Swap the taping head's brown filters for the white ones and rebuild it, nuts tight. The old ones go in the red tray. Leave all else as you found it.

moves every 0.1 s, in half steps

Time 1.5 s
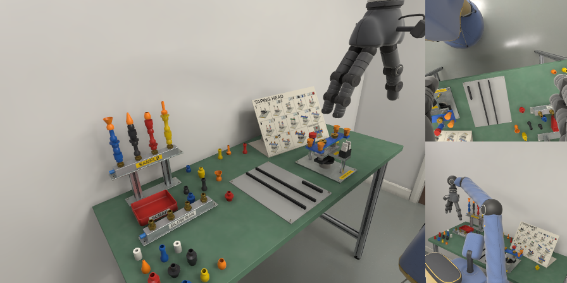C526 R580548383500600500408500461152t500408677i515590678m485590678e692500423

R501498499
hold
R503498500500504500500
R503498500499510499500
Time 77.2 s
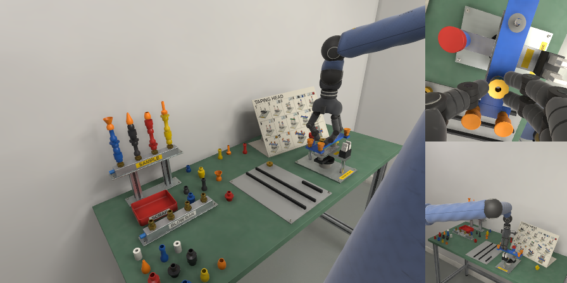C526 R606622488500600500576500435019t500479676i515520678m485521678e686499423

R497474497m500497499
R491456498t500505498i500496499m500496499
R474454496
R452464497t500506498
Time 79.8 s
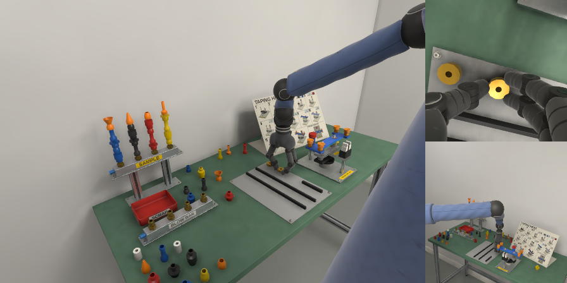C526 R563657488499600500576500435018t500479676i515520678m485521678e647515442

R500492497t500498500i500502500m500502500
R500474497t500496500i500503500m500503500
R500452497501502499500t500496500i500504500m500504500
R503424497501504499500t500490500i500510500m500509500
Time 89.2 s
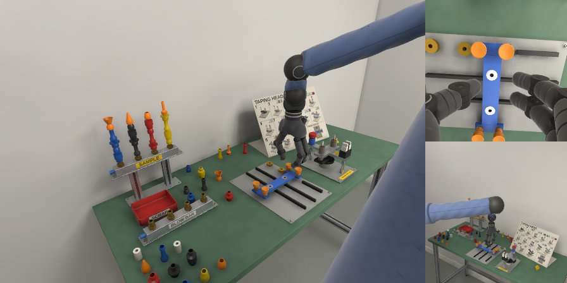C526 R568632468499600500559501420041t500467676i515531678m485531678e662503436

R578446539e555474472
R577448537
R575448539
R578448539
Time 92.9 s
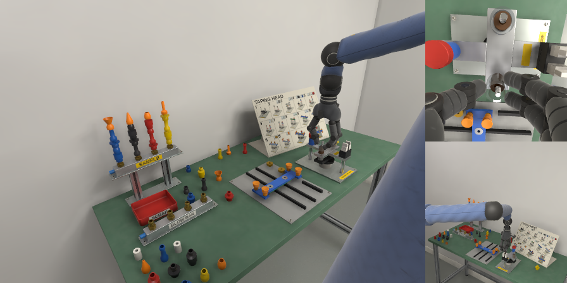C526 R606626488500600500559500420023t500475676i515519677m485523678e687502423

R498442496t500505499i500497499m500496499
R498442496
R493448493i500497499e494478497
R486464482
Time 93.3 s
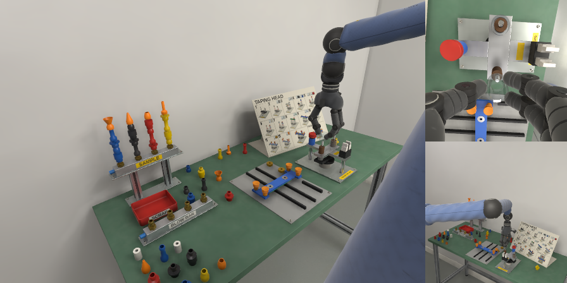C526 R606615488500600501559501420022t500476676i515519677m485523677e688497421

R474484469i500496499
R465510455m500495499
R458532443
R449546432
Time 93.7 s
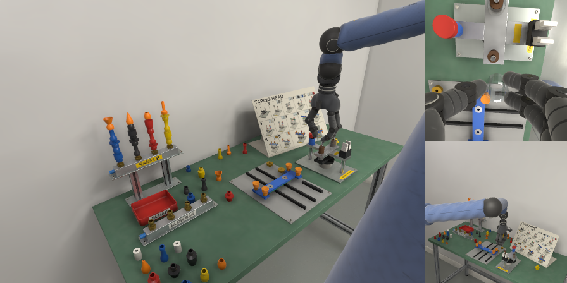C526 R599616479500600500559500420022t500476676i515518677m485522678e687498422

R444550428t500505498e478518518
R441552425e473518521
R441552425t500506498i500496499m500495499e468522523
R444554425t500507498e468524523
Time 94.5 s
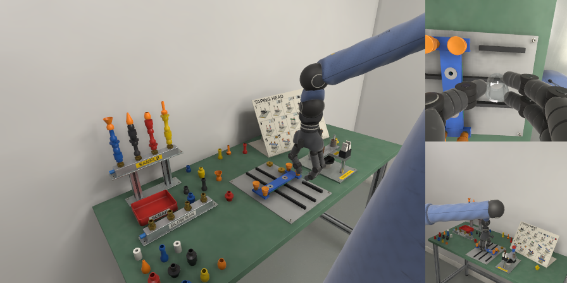C526 R575640449501600501559500419021t500476676i515518677m485522678e671507433

R459554444e461532522
R474550463e470528516
R486540479e486532509
R495528490e499536504
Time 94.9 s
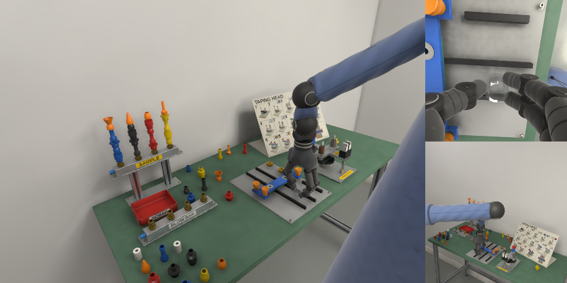C526 R569652441500600500559500420021t500476676i515518677m485522678e663513437

R498516496e504530501
Re510518498
R500500497
hold
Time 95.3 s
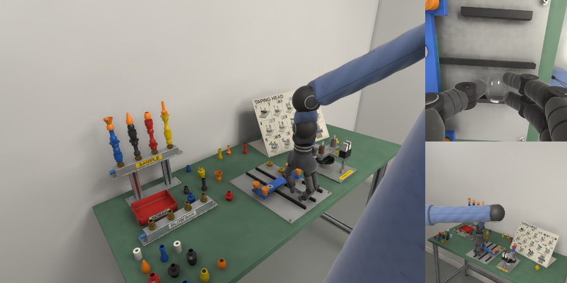C526 R569654441500600500559500420021t500476676i515518677m485522677e664516437

hold
R499498499t500503499i500498499m500497499
Rt500499500i500499500m500499500
Rt500498500i500501500m500501500
R500494497t500497500i500503500m500503500
R500478497t500497500i500504500m500504500
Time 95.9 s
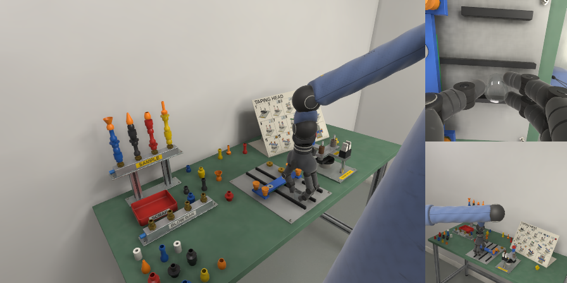C526 R569654441500600500559500420025t500474676i515519677m485523678e664516437

R501458499t500496500i500509500m500505500
R506444505
R513440515i500506501
R531442534i500503501e534470480
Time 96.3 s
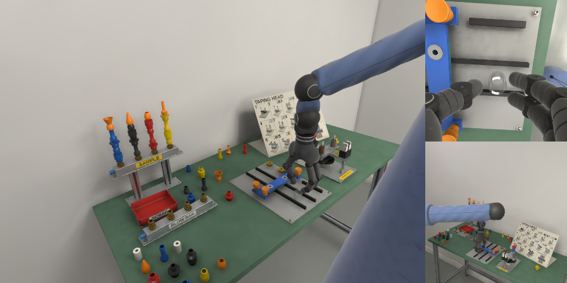C526 R570644442500600500559501420035t500470676i515527677m485528678e668511435

R548444552i500502501
R560446562m500501500
R563450568
R561450569e544482472
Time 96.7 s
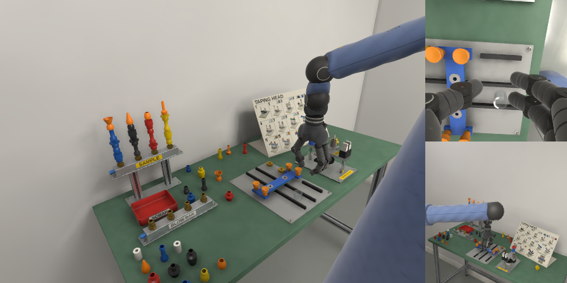C526 R582633455499600500559501420036t500470676i515529678m485529678e680506428

R563450568e536484476
R563448568e536486476
R563450568e530488479
R564454569e525490482
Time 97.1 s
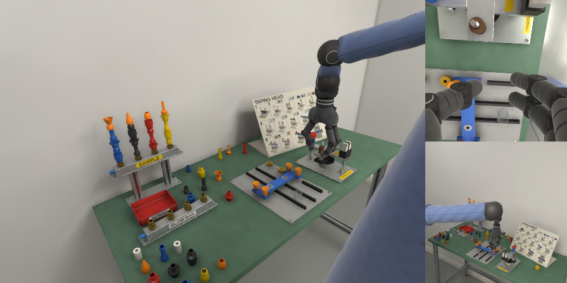C526 R596623471499600500559500420036t500470676i515529678m485529678e688502423

R564458572e518492486
R567472572e515500489
R567482575e508500494
R569494573
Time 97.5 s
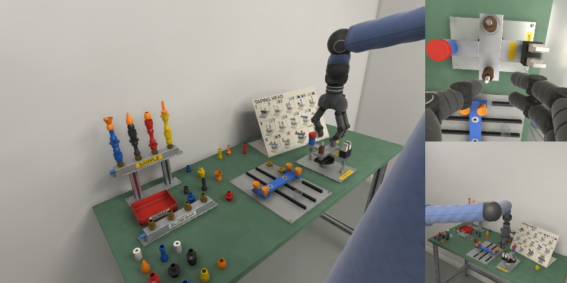C526 R611617487499600500559500420036t500470676i515529678m485529678e692501420

R564502569
R554514557
R540526542
R522540523
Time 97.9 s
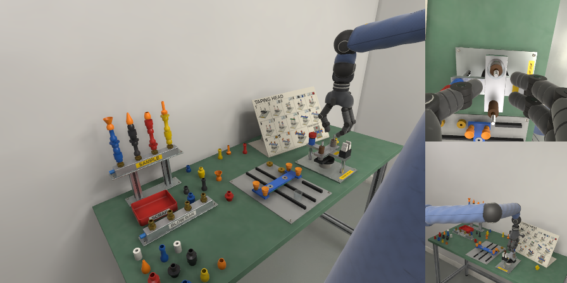C526 R623620500499600499559500420036t500470676i515529678m485529678e692503420

R509552508
R500550500e489522512
R500538497e486514512
R497518497e495512506
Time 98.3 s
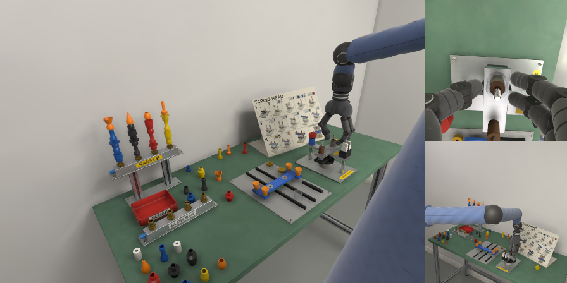C526 R624630501500600500559500420036t500470676i515529678m485529678e690507422

Re496508504
hold
R500496497
Rt500503501i500496500m500497501
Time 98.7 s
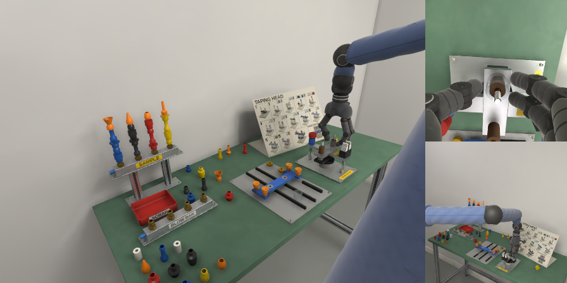C526 R624631501500600500559500420036t500470676i515529678m485529678e691507422

Rt500504501i500495500m500496501
Rt500504500i500495500m500496500
Rt500506500i500495500m500494500
Rt500506500i500495500m500494500
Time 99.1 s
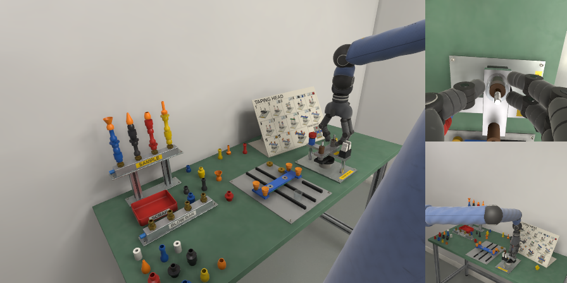C526 R624631501500600500559500420027t500474677i515524678m485525678e691507422

Ri500495500
Rt500499500i500495500m500500499
Rt500503499i500499500m500497499
Rt500506498i500498499m500495498
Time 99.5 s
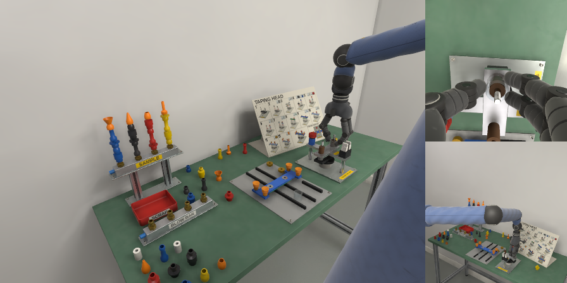C526 R624631501500600500559500420024t500475677i515520679m485523678e691507422

Rt500510497i500496498m500493498
R498492496t500508497i500496498
R498476496
R499456499
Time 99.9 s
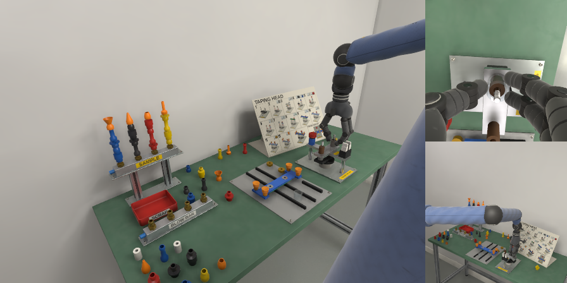C526 R624630501500600500559500420022t500477677i515520678m485523678e691507422

R497446497
R498444496
R498444496
R497444494t500507498i500495499m500493498
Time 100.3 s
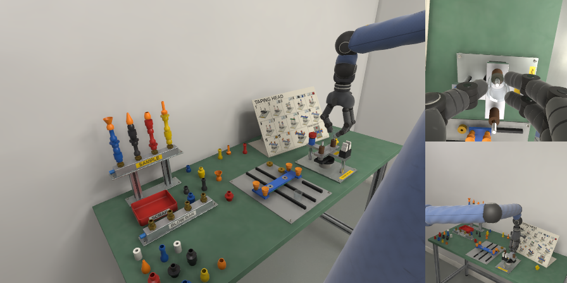C526 R624619501500600501559501420022t500477676i515520678m485523678e692503420

R489450485
R478456474m500492498e497482497
R461472454e496486499
R446486435e497494500
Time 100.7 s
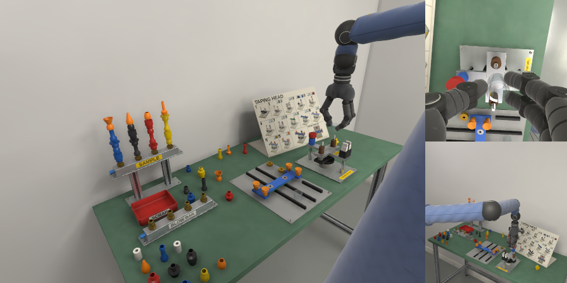C526 R620610496500600501559501419021t500477677i515520678m485523678e693499418

R438504422e497504503
R435516419t500508497i500495498e493508507
R435530419t500509497i500494498m500492498e491514510
R438540422e484518515
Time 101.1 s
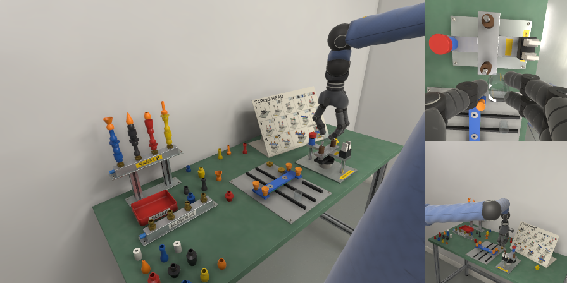C526 R606614480500600501559501419021t500477677i515520678m485523679e692499419

R441550428e481524518
R444556430e480524519
R447562433e475526521
R449564434
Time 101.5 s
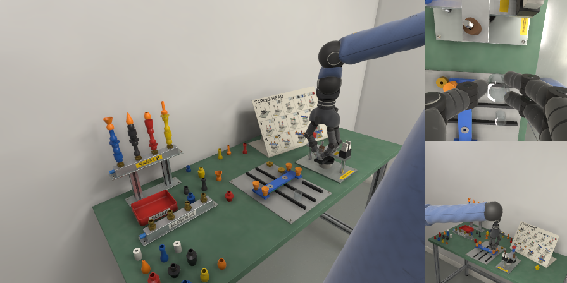C526 R596625467501600501559500420021t500477677i515520678m485523679e687503423

R449564434
R450562436
R455562445
R465560458e467530521
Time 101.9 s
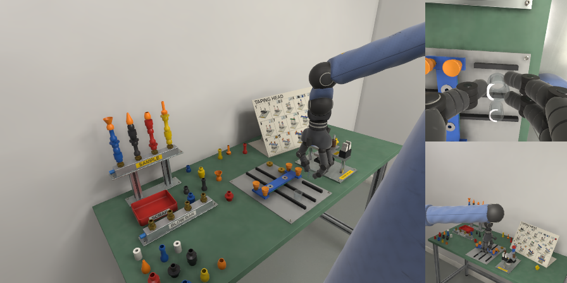C526 R584641453501600500559500420021t500477677i515520678m485523679e679510429

R480558474
R492552488
R500540494
R500524497e501530501
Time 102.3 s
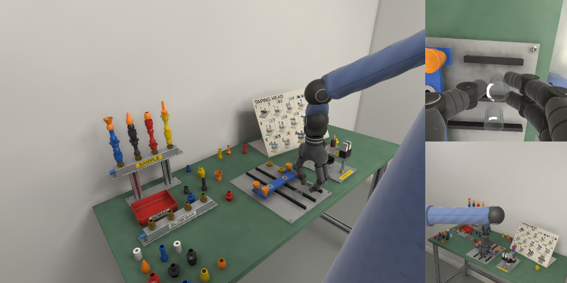C526 R581652450500600500559500419021t500477677i515520678m485523679e675515432

R500510497e507526498
Re506514500
hold
R500498497500502500500
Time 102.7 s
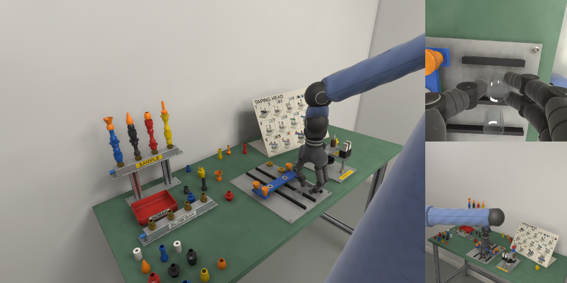C526 R581654450500600500559500420021t500477677i515519678m485523678e676518432

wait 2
Rt500506498i500496498m500494498
Rt500502499i500499499m500498499
Rt500499500i500501500m500501500
Rt500498500i500502500m500502500
Rt500497500i500504500m500503500
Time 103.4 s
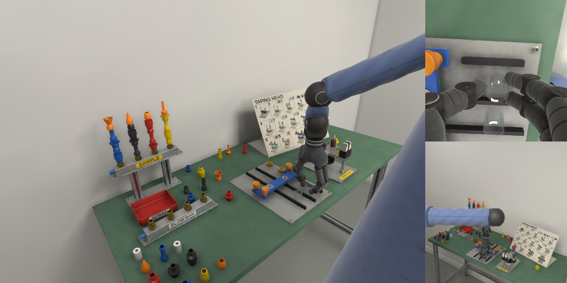C526 R582654450500600500559500419025t500475677i515521678m485524678e676518432

Rt500496500i500505500m500505500
R497496497t500495500i500507501
Rt500497500m500502500
Rt500499500
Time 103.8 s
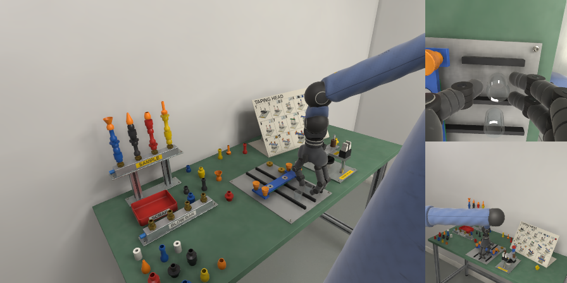C526 R581654450500600500559500419035t500471677i515528678m485528678e676518432

Ri500501500
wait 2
R500494497
R500476497
R500456497
R503438503
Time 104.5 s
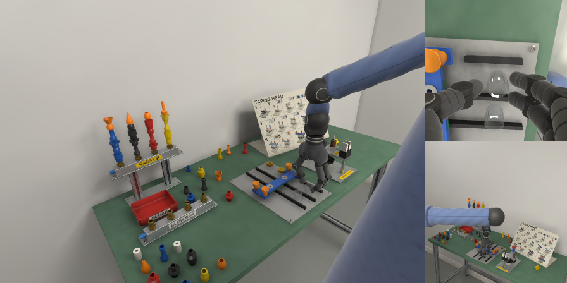C526 R582649450500600500559500419034t500471677i515528678m485528678e677516431

R509430511e518466486
R524424530
R539422549
R551426560
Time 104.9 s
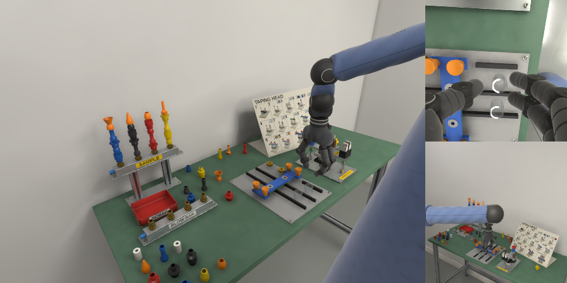C526 R587634456500600500559500419034t500471677i515528678m485528678e684509426

R554430565
R555434567e529476477
R555434567e520474481
R554438565
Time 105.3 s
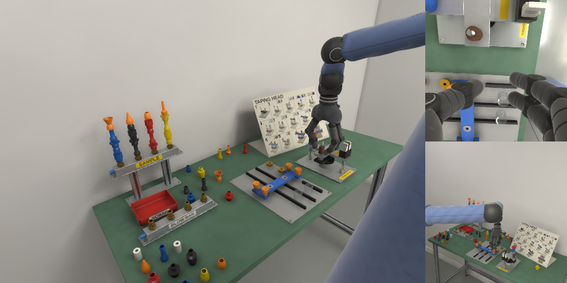C526 R599620471499600500559500419034t500471677i515528678m485528678e691503421

R554444565
R559464572
R563482576
R563496576e499500501
